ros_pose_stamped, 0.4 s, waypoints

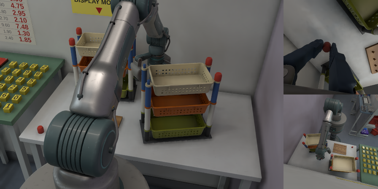R 681 109 90, 0 0 -100, -86 50 0, 23. Base. Camera -328 -318 849, 73 35 -59, 45 -89 1
pose: {position: {x: 0.6814, y: 0.1090, z: 0.0904}, orientation: {x: -0.498, y: 0.867, z: -0.001, w: 0.001}}
gripper: {position: 0.0232}
base: {forward: 0.0000, left: 0.0000, turn_left: 0.000}

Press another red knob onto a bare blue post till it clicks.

pose: {position: {x: 0.6350, y: 0.1080, z: 0.2266}, orientation: {x: -0.497, y: 0.867, z: 0.000, w: -0.002}}
gripper: {position: 0.0142}
